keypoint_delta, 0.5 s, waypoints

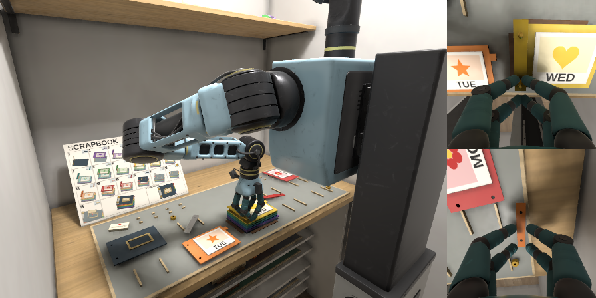R 429 438 1085, 0 100 0, 88 0 48, 14, tips 19 -15 131, 19 15 131, -19 15 131, -19 -15 131. L 76 428 687, 0 100 0, 81 0 59, 3, tips 19 8 130, 19 -11 130, -19 -5 130, -19 5 130. Base. Camera 501, 0 29 96, 100 1 0

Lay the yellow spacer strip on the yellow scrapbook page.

R500500500504500502496500498t500500500i500499500m500500500r500500500 L500511500496499497503499502t500480489i500530481m500529479r500470479 B500500500
